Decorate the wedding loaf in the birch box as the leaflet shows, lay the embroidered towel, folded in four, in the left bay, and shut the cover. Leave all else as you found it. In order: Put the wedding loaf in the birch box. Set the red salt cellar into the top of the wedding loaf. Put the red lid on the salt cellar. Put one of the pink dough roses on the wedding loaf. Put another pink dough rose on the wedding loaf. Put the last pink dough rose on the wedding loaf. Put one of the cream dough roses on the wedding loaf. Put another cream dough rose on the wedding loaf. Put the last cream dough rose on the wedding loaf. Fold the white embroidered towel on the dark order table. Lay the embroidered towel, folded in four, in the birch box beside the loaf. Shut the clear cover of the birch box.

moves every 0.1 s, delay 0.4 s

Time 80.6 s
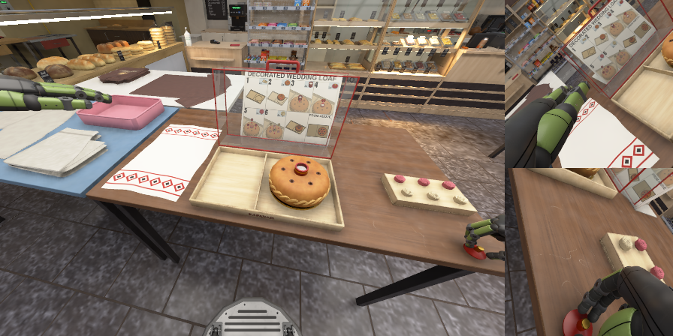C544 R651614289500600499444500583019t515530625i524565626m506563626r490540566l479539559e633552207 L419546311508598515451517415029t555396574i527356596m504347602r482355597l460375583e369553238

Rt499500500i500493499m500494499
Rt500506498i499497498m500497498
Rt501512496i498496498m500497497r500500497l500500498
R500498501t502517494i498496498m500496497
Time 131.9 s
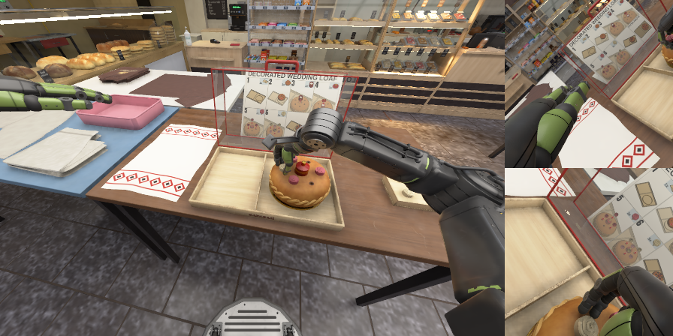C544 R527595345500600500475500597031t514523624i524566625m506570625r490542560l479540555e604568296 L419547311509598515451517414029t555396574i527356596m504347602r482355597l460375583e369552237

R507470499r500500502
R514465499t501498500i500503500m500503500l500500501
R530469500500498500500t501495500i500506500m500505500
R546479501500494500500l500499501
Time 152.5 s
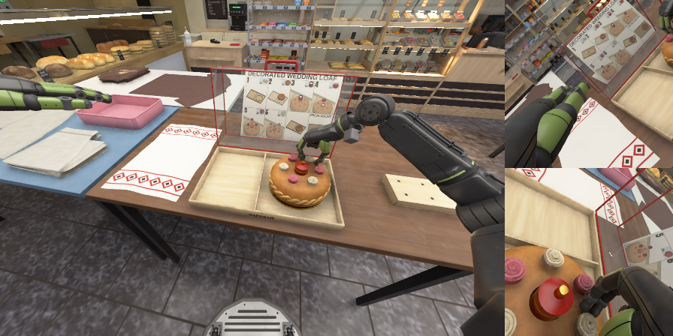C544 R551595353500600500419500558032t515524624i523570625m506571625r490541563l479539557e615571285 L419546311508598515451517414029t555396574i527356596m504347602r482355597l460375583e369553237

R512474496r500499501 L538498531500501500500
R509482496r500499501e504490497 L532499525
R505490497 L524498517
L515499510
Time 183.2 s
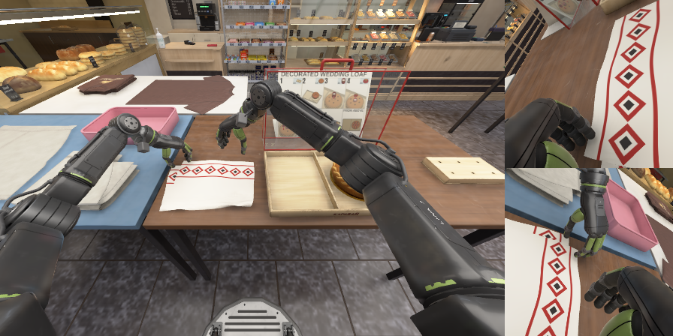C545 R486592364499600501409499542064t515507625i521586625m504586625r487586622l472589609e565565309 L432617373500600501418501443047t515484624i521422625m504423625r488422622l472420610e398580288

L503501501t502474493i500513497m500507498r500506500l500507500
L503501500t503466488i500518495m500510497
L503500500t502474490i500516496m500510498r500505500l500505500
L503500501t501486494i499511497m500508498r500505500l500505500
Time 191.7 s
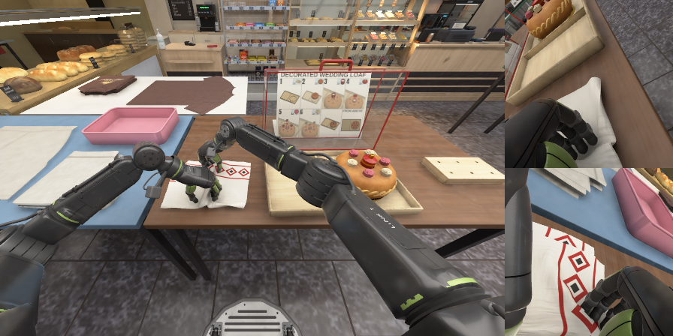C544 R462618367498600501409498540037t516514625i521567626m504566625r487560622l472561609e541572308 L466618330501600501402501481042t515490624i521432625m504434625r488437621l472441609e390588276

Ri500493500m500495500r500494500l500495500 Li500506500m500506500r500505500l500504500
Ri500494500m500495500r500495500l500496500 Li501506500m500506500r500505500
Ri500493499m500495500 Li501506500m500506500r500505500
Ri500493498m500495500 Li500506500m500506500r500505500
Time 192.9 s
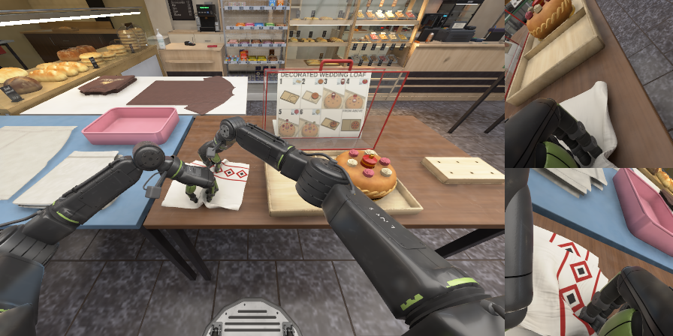C544 R463618367499600501408499540009t517524624i521547624m504549624r487547622l472549609e541572308 L466618330501600501402501481026t515490624i521450625m504448625r488453622l472451609e390588276

Rt502535485 Li498515493m501511496
Lt504471489i498516492
Lt504469487
Li498516491m501509495
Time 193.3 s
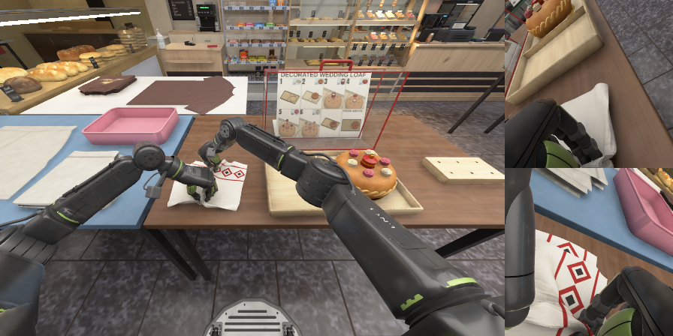C544 R463618367499600501408499540000t518530624i521546624m507545624r487547622l472549609e541572308 L466619330501600501402501481003t515471622i521455623m504451624r488453622l472451609e390588276

Lt504468487
Li498517491
Lm502508496
hold
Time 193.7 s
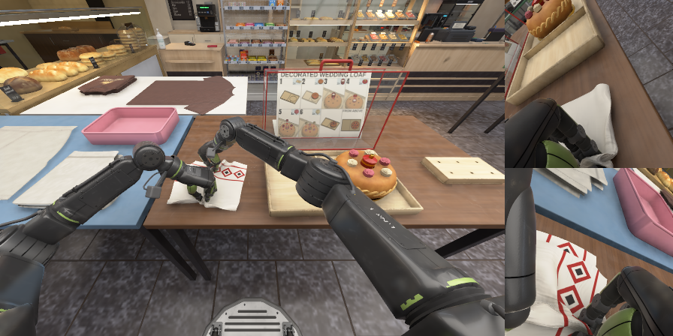C544 R463618367499600501408499540000t518530624i522546624m507545624r487547622l472549609e541572308 L466619330501600501402501481000t515469623i520455624m504454624r488453622l472451609e390588276

hold
R503490500e505492503 L500490494t504468486
R503475499e508478506 L500474493
R503460497500501501500e511466507 L500460494
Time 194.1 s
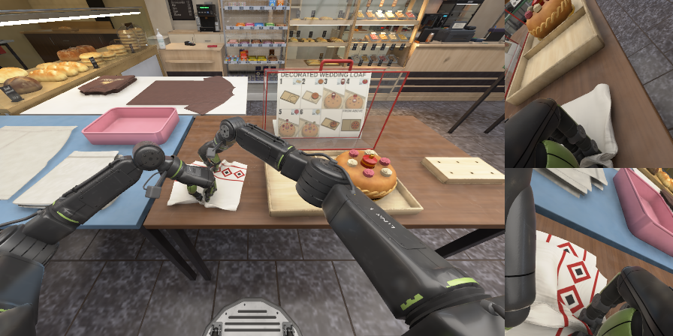C544 R463618367499600501408499540000t518530624i522546624m507545624r487547622l472549609e541572308 L466619330501600501402501481000t515469623i521454624m503454624r488453622l472451609e390588276

R504452496e509462505 L501452494500500499500
R504449496e505462502 L501450494e500489506
R504449496e501467500 L500451494e502481512
R503451496e500472498 L500453495
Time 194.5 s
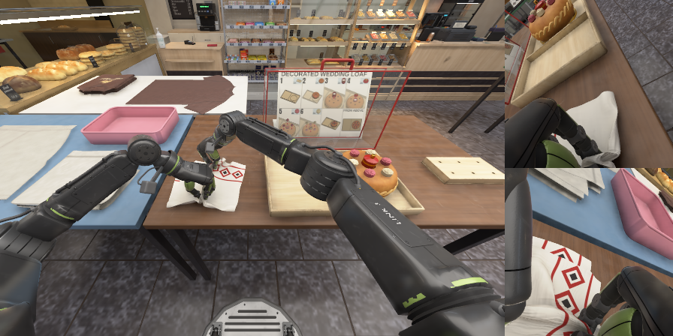C545 R463614366499600501408499540000t518531624i522546624m507545624r487547622l472549609e543568308 L466614329501600501402501481000t515469623i521454624m508453625r488453622l472451609e390586276

R503454496 L499455496499500500500
R503459497 L500462496
R503471498e496484497 L501474496
R502483499e495487498 L501486497
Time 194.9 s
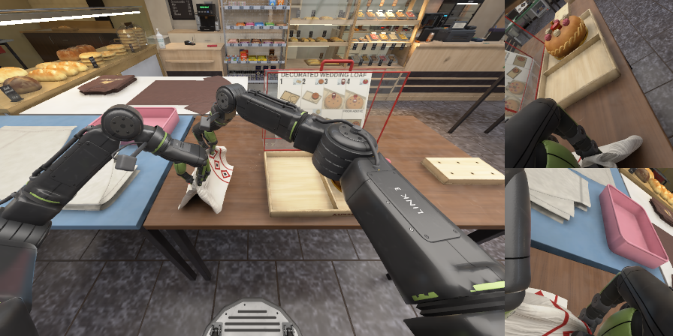C545 R464592364499600500409499541000t518531624i522546624m507545624r487547622l472549609e546553310 L465591327501600501402501481000t515469623i521454624m508453625r488453622l472451609e390578280

hold
hold
R502498500500501500500
hold
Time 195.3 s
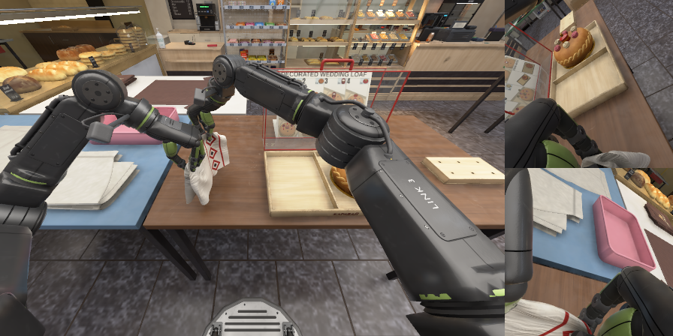C545 R464578363499600500409499541000t518531624i522546624m507545624r487547622l472549609e546544309 L465578326502600501402502481000t515469623i521454624m508453625r488453622l472451609e391571284

hold
hold
hold
hold
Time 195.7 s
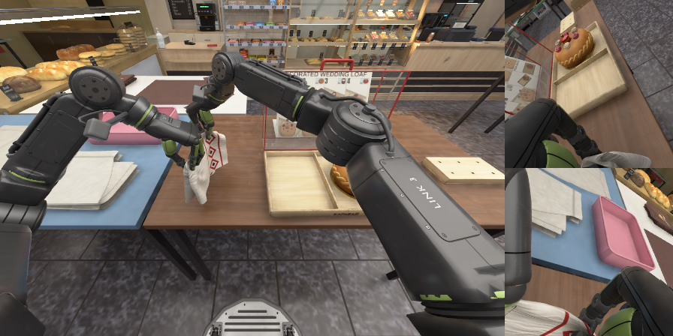C545 R464577363499600500409499541000t518531624i522546624m507545624r487547622l472549609e545543308 L465577325502600500402502481000t515469623i521454624m508453625r488453622l472451609e392571284

hold
hold
hold
hold
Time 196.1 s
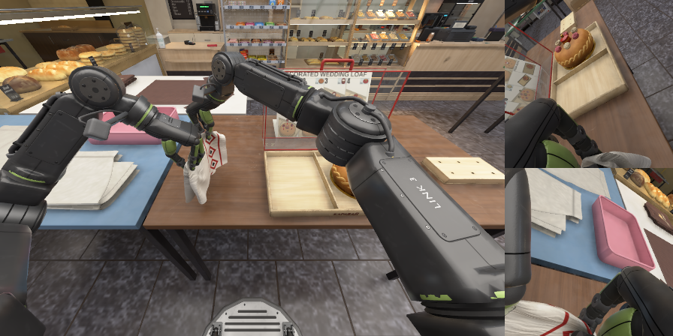C545 R464577363499600500409499541000t518531624i522546624m507545624r487547622l472549609e545542308 L465577325502600500402502481000t515469623i521454624m508453625r488453622l472451609e392571285

hold
hold
hold
hold
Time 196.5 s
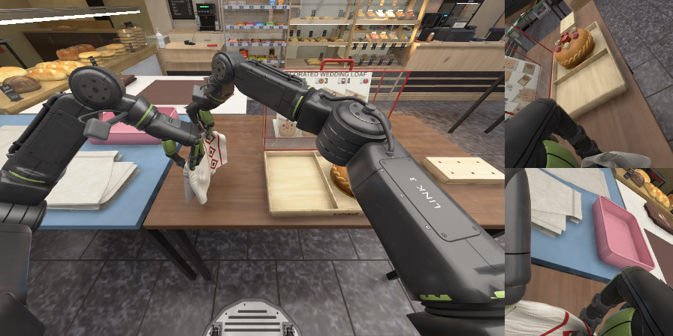C545 R464577363499600500409499541000t518531624i522546624m507545624r487547622l472549609e545542308 L465577325502600500402502481000t515469623i521454624m508453625r488453622l472451609e392571285

hold
R515501501 L513503500
R528505502 L526507501
R539508503 L537510502
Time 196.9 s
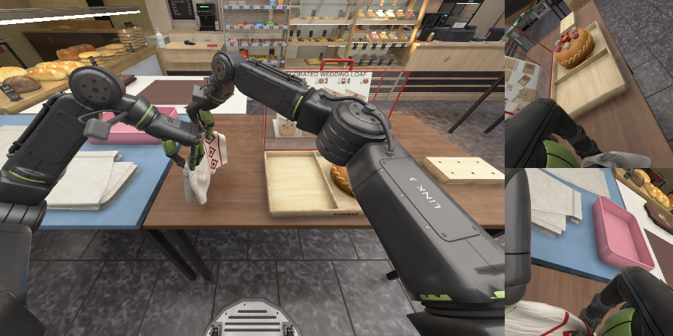C545 R464577363499600500409499541000t518531624i522546624m507545624r487547622l472549609e545542308 L465577325502600500402502481000t515469623i521454624m508453625r488453622l472451609e392571285

R543510503 L543512502
R544510503 L544512502
R544510503 L543512502
R544509502e536506496 L543512502
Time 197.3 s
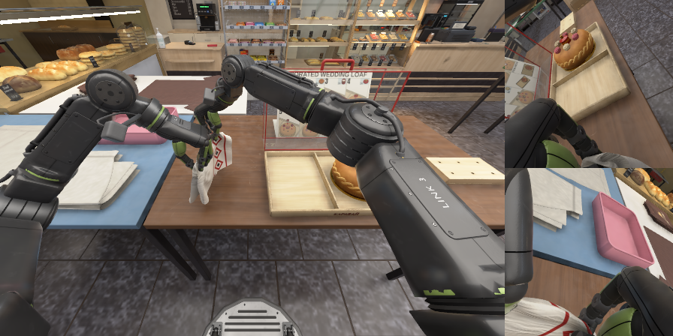C545 R471579364499600500409499541000t518531624i522546624m507545624r487547622l472549609e551544309 L471579326501600500402502481000t515469623i521454624m508453625r488453622l472451609e395571287

R544509502 L543511501
R543507502 L543509500
R542506501 L541508500
R541505500 L541508500
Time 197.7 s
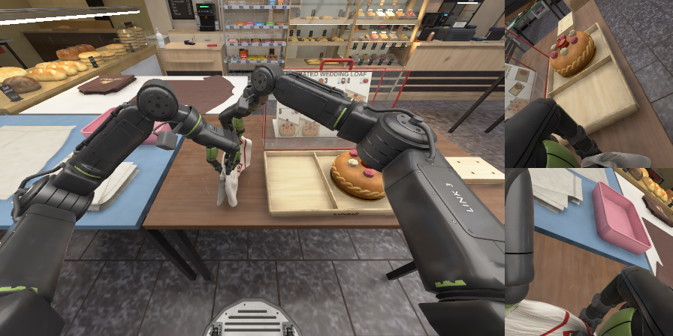C545 R489585365499600500409499541000t518531624i522546624m507545624r487547622l472549609e567548309 L489584327501600500402501481000t515469623i521454624m508453625r488453622l472451609e405574295

R540506500 L540508499
R539508500e525507490 L539511499
R538512500e523507491 L537514499
R534514500e521509490 L533517499
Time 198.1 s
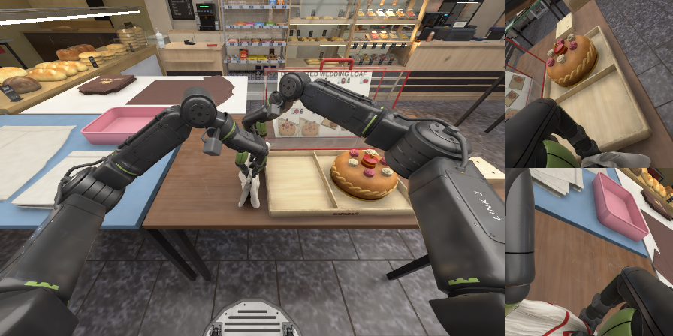C545 R506588366499600500409499541000t518531624i522546624m507545624r487547622l472549609e581551307 L506588328501600500402501481000t515469623i521454624m508453625r488453622l472451609e418575302

R530516500500500500500e516510492 L530519500
R528521499e515513491 L528524499
R526521500e513512492 L526523499
R525523500e512511492 L525525499
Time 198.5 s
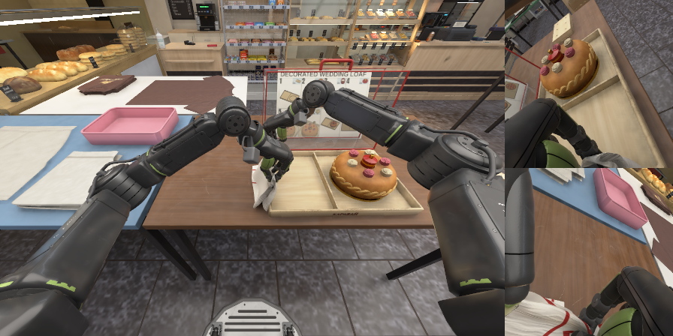C545 R522594366499600500409499541000t518531624i522546624m507545624r487547622l472549609e592555302 L522593329501600500402501481000t515469623i521454624m508453625r488453622l472451609e430577306

R525523499 L524526498
R522517499 L522520499
R519515499 L519517499
R517513500 L518515499
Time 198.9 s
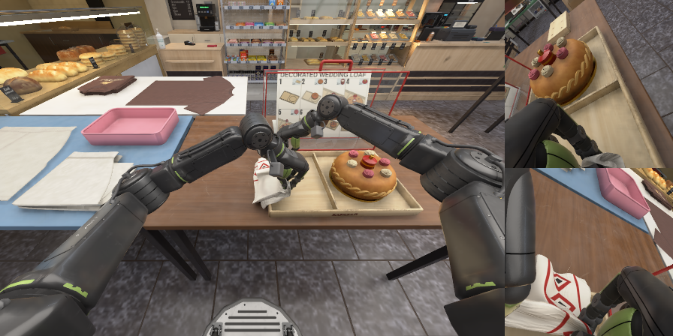C545 R532602367498600500409498541000t518531624i522546624m507545624r487547622l472549609e599560298 L532601329501600500402501481000t515469623i521454624m508453625r488453622l472451609e440580306

R516511499t501534486 L517514499t503469487i498517491
R515508499t500527491i498490495m497497498r500504500l499504500 L516510499t502476492i499509495m497504497r500496500l500496500
R514506499t498512497i499505500m497507500r500510501l499508500 L515508498t501490498i500492501m497494499r500490501l499491501e513499499
R512503500t497500500i500514501m498515501r500514501l500514500 L513505499t500500501i500484501m498486500r500486501l499485501e511495501
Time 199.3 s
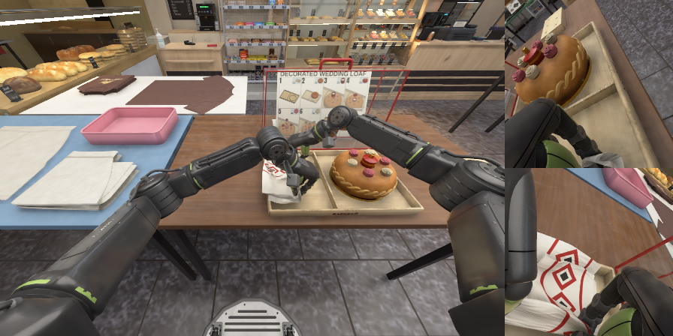C545 R543611367498600500409498542000t518531624i522546624m507545624r487547622l472549609e604564295 L543610329501600500402501481000t515469623i521454624m508453625r488453622l472451609e447583306

R511501500t497497500i499515500m499513500r500509500 L511502500t500503501i498485500m499485500r500491500l500489500e509493502
R510500499t497494501i500514500m500514500r500507499l500508500 L510501499t500506502i498487500m499487500r500493499e509493502
R509499499t499496501i500506500m500508500r500504499l500504500 L509499499i499494500m499495500r500496499l501496499e508493501
R505499499t500499500i500501500m500503500 Lt500501500i500499500
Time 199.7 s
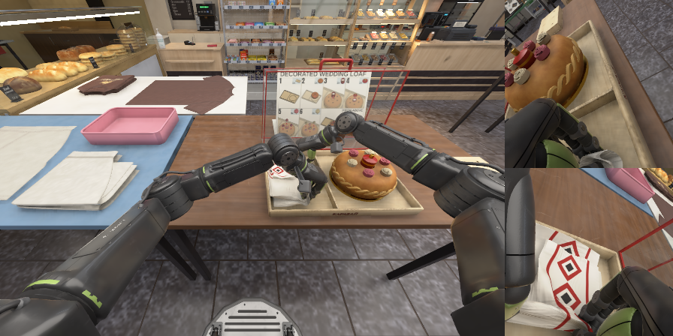C545 R549615367498600500409498541001t518534624i521551625m504550625r487553622l472554609e606566293 L550615329501600500402501481002t515466623i523449625m505448625r488447622l472445610e453584305

Ri500498500r500502500 L501499499m500502500r500498500
Rm500498500 L499499499500501500500
Rt500501500i499500500m500501500r500497500l501497500
Rt500506499i500498499m500500499r500496500
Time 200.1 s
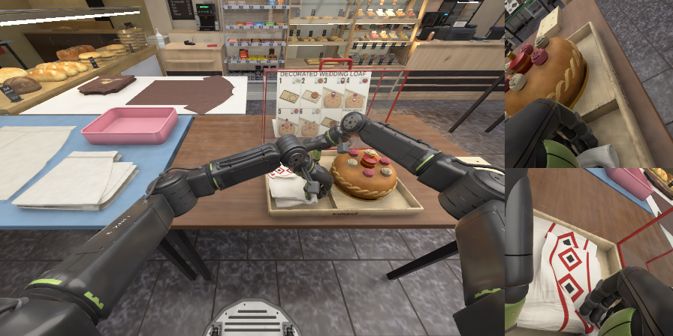C545 R554615367498600500409498542021t515530624i521565625m504565625r487563622l472565609e608566291 L554615329501600500402501481021t515471625i520435625m504435625r488437622l472435609e457581306

Rt500510498i500496499m500499500
hold
R498498499l500499500
R497498499t500501500m500499500r500499500l500498500 L498499499
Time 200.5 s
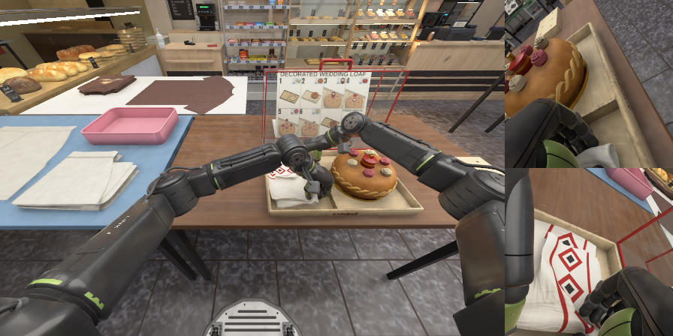C545 R554615367498600500409499542019t515530624i521564625m504564625r487563622l472565609e608566291 L554615329501600500402501482019t515470624i521436625m504436625r488436622l472434609e457581306

Rt500499501r500498500 Lt500497499r500504500l500505500
Rt500497501i500501500 Lt501492498i500502500m500501500
Rt500497501i500501501l500499500 Lr500504500
Rr500499500 Lt501493498i500503499
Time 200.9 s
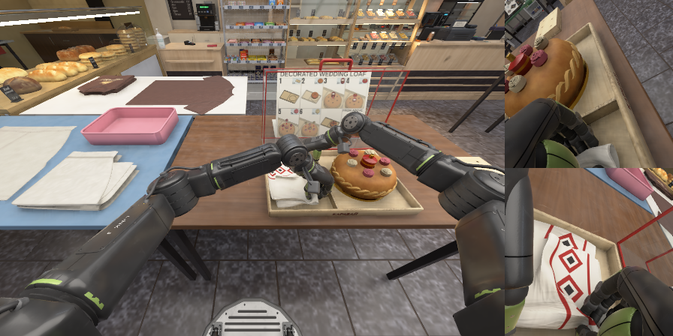C545 R554615367498600500409499542008t515539622i521560624m504563625r487560622l473562609e608566291 L554615329501600500402501482019t515470624i521436625m504436625r488436622l472434609e457581306

Rt500498500 Lt500497499m500502499
Rl500499500 Lt499500500i500501500m500501500r500501500l500501500
Rt500499500 Lt499502501i500499501
Rt500499501 Lt500503502i500498501
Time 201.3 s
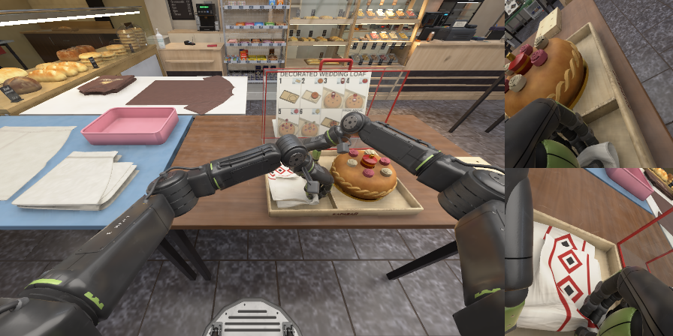C545 R553615367499600500409499541010t515537623i521561625m504563625r487558622l473560609e608566291 L554615329501600500402501482012t516464623i521438625m504437625r488440622l472438609e457581306

Lr500501500
Lr500502500l500501500
R500498498i500501500 L500498499t500501500
R504497498t500497500i500503500m500502500r500503500l500504500 L504496499t500503500i500499500m500498500r500498500l500498500e505495501
R508493499t500493500i500506500m500505500r500509500l500508500 L507493499t500508500i500495500m500495500r500492500l500492500e507488503
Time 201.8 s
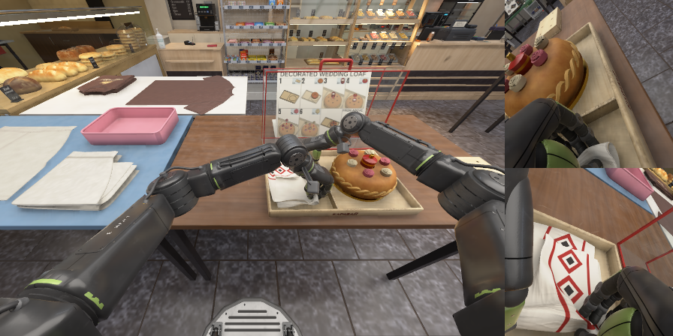C545 R553615367498600500409499541012t515535623i521561625m504563625r487558622l473559609e608566291 L554615329501600500402501482010t515463623i521439625m504438625r488441622l472440609e457581306

R506484499t500490500i500507500m500506500l500511500 L505484499t500510500i500494500m500493500r500489500l500491500e503480505
R500476499r500509500 L500475499i500495500r500491500l500491500e498475506
R495471498l500505500 L495470497e494469507
R492469495 L491467495l500497500e491470506
R488461490 L487460490e488475504
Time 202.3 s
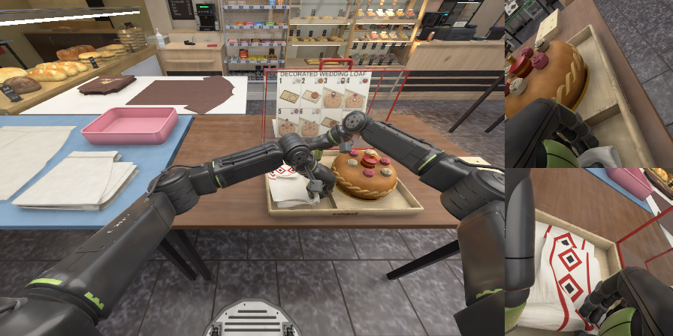C545 R555614367499600500409499541017t515532624i521564625m504565625r487561622l473563609e609566291 L556614329501600500402501482017t515468624i521436625m504436625r488439622l472438609e459578307

R484455486l500501500 L482452486500499499500e485476504
R483455486e499480501 L473450486500497499500
R484462487 L464453488500495499500
R487468491 L455459494501492499500
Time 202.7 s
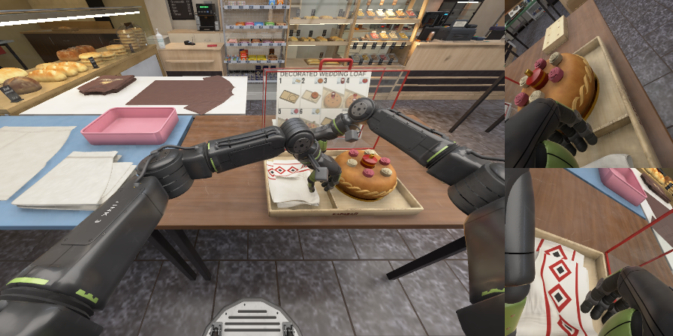C545 R554603366499600500409499541030t515524624i521569625m504569625r487569622l473571609e609561291 L554602328501600500402501482029t515476624i521431625m504431625r487431622l472429609e456566309

R491481493 L447472499501490499500
R495489496 L443477502501488498500
R498496498 L441480504501487498500
L441481504501486498500
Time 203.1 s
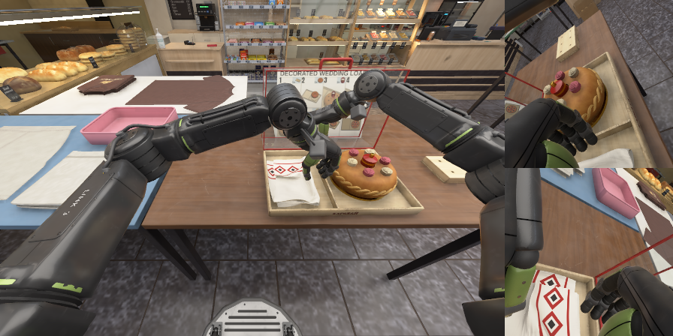C545 R548584361499600501409498541030t515524624i521569625m504569625r487570622l473572609e609552291 L544582323503600501403503478030t515476624i521431625m504431625r487431622l472429609e445555311

L441481504501486498500
L441481504501486498500
L440481505501486498500
L441481505501487498500
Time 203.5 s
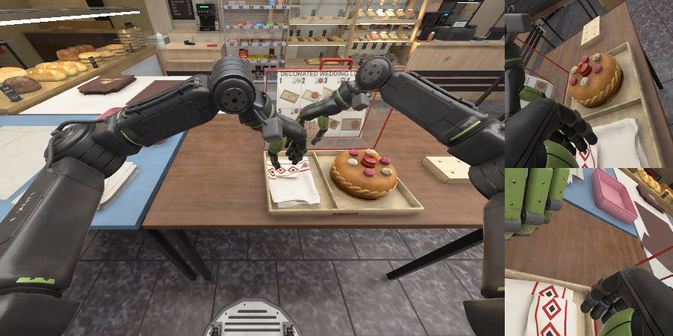C545 R546580359499600500409499541030t515524624i521569625m504569625r487570622l473572609e609550291 L521572324505600504408506461030t515476624i521431625m504431625r487431622l472429609e424552307

L441482504501487499500e460495468
L442482504501486499500
L442481504501486498500
L442481504501487498500
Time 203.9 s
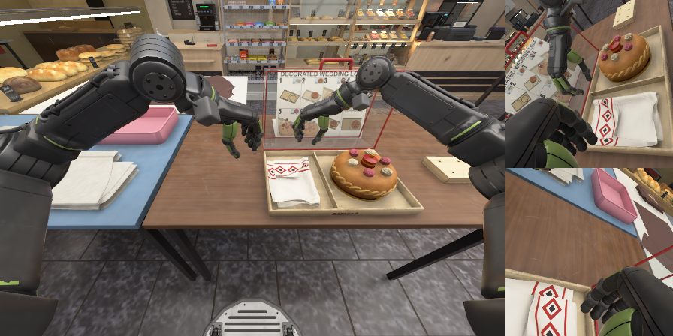C545 R546580359499600500409499541030t515524624i521569625m504569625r487570622l473572609e610551291 L496564326508599507418510443030t515476624i521431625m504431625r487431622l472429609e404551297

L443482504502487498500
L449484504502488499500
L457486503501489499500
L469489502501492499500
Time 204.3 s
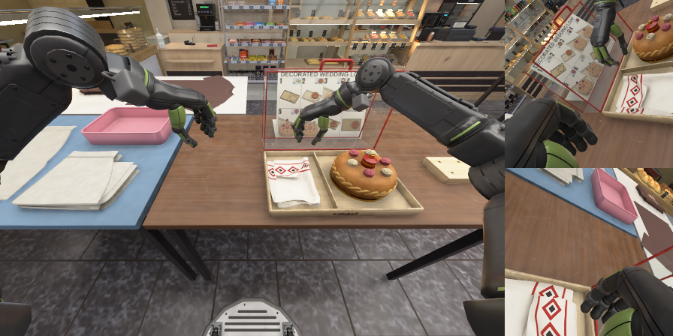C545 R546580359499600500409499541030t515524624i521569625m504569625r487570622l473572609e610551291 L471556329509599511432514428030t515476624i521431625m504431625r487430622l472429609e388550283

L479492501500495500500
L490496500
hold
hold
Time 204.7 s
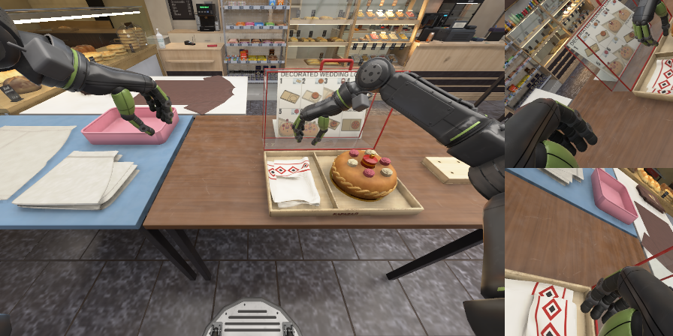C545 R547580359499600500409499541030t515524624i521569625m504569625r487570622l473572609e610551291 L449550331509598515447517417030t515476624i521431625m504431625r487431622l472429609e379550270

hold
hold
R501499499 L502499499
R502499499
hold
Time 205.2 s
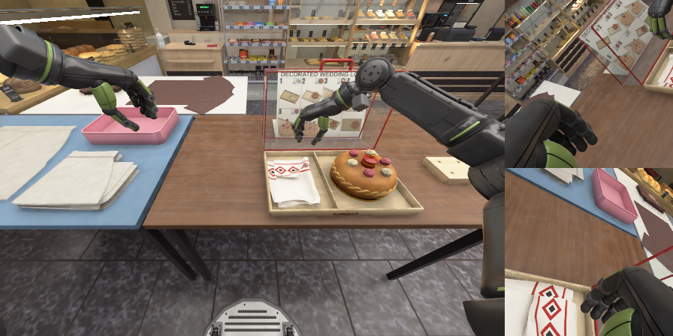C545 R546580359499600500409499541030t515524624i521569625m504569625r487570622l473572609e610551291 L443548332509599515450517415030t515476624i521431625m504431625r487430622l472429609e378550267

hold
hold
R500496499 L501496498e499495498
R500490499e499492501 L501490498e499490498
R500482499e499485501 L500483499e500484499
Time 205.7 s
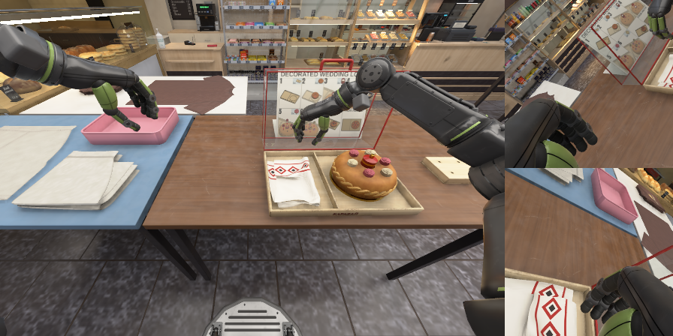C545 R547580359499600500409499541030t515524624i521569625m504569625r487570622l473572609e610551291 L443548332509599515450517415030t515476624i521431625m504431625r487431622l472429609e378550268

R500476499e498481501 L500476499e501481502
R501478499e499482501 L501478499e501482502
R501481499e499482501 L501481499e500483501
R501482499e500482501 L501482499e500483500
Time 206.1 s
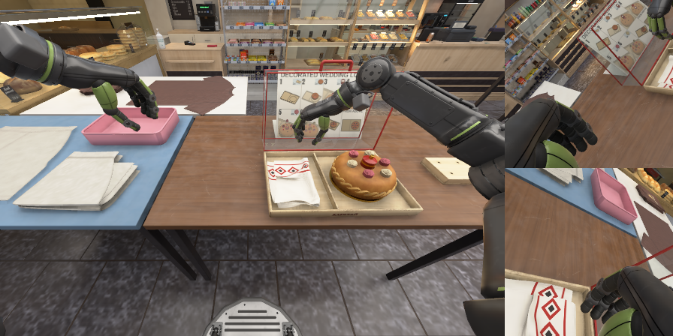C545 R547580359499600500409499541030t515524624i521569625m504569625r487570622l473572609e610550291 L444548332509599515450517415030t515476624i521431625m504431625r487431622l472429609e378549267

R500481499e499481501 L500480498e500482500
R500482498e499483501 L500482498e499483499
R500481498e499482501 L500481499e500483501
R501480499e499481501 L501480499e500482501
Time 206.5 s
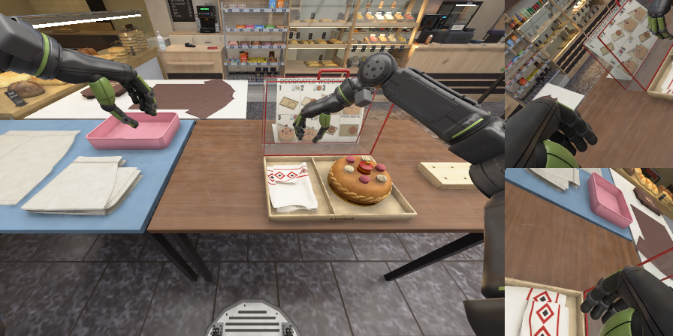C545 R547578360499600500409499541030t515524624i521569625m504569625r487570622l473572609e610550291 L444546332509599515450517415030t515476624i521431625m504431625r487430622l472429609e378548268

R501481499e499481501 L501481499e499481499
R501487499e500484500 L501486498e498484498
R500494498e500491500 Le498492498
hold
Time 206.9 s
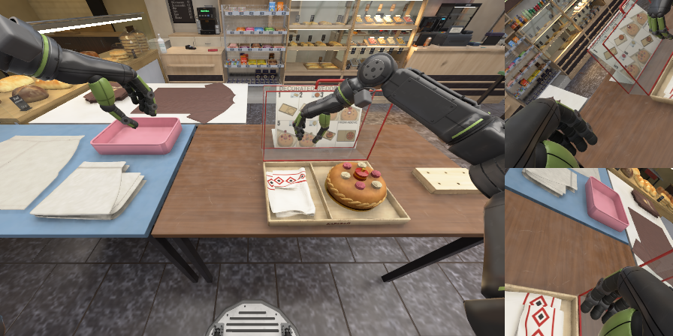C545 R547578359499600500409499541030t515524624i521569625m504569625r487570622l473572609e610550291 L443546332509599515450517415030t515476624i521431625m504431625r487431622l472429609e378549268

hold
hold
L500498499
B500501499
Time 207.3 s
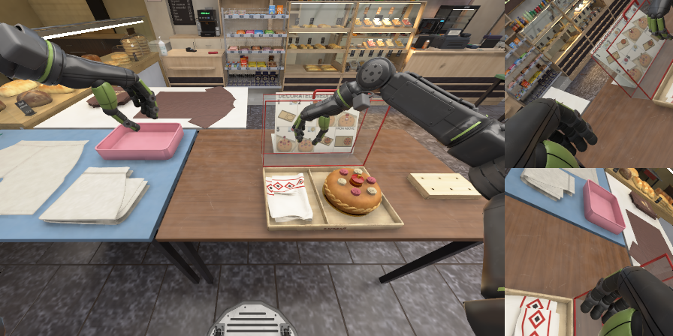C545 R547580359499600500409499541030t515524624i521569625m504569625r487570622l473572609e610551291 L444548331509598515450517415030t515476624i521431625m504431625r487430622l472429609e377550267

B501504492
B504511479
B506519464
B509525452
